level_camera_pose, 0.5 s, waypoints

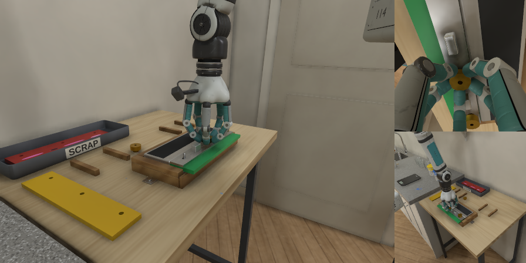R 29 196 541, 1 100 0, 12 0 99, 23, tips 0 -19 145, 18 -6 145, 11 16 146, -13 16 145, -18 -6 146. Base. Camera 258, 1 32 95, 100 -3 0
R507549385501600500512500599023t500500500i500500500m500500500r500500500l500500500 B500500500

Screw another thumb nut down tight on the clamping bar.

R507549386500600500592500538009t500509495i486508491m491487492r509489492l516502491
